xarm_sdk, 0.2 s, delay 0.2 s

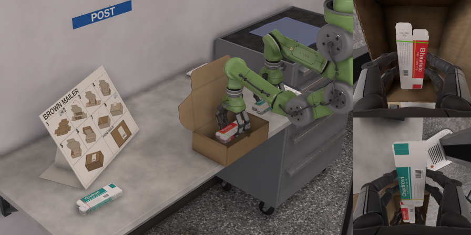R 294 -185 125, 1 0 -100, -87 49 0, 53, tips 19 -35 146, 18 34 146, -18 34 146, -18 -35 146. L 411 -21 75, -1 0 -100, 87 -49 -1, 53, tips 19 34 146, 18 -35 146, -18 -34 146, -18 34 146. Base. Camera 188 1714 1161, 21 -83 -51, -97 -25 0
right.set_servo_cartesian([294.4, -184.9, 124.7, -179.8, 0.3, -119.2])
right.set_gripper_position(354)
right.move_thumb(18.6, -35.0, 146.3)
right.move_index(18.4, 33.5, 146.2)
right.move_middle(-18.4, 34.0, 146.1)
right.move_ring(-18.4, -34.5, 146.2)
left.set_servo_cartesian([410.9, -21.4, 75.2, -179.5, 0.2, 60.8])
left.set_gripper_position(354)
left.move_thumb(18.7, 33.8, 146.3)
left.move_index(18.4, -34.7, 146.2)
left.move_middle(-18.4, -34.3, 146.2)
left.move_ring(-18.4, 34.1, 146.4)
base.move(0.0, 0.0, 0.0)

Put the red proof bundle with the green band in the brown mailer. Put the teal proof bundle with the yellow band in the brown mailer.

right.set_servo_cartesian([294.5, -184.7, 125.0, -179.8, 0.3, -119.2])
right.set_gripper_position(255)
right.move_thumb(18.6, -20.9, 143.5)
right.move_index(18.4, 13.4, 141.6)
right.move_middle(-18.4, 13.0, 141.1)
right.move_ring(-18.4, -13.4, 141.2)
left.set_servo_cartesian([411.6, -22.0, 25.7, -179.9, 0.2, 60.8])
left.set_gripper_position(255)
left.move_thumb(18.7, 19.8, 143.3)
left.move_index(18.4, -14.6, 141.5)
left.move_middle(-18.4, -13.3, 141.5)
left.move_ring(-18.4, 13.0, 141.7)
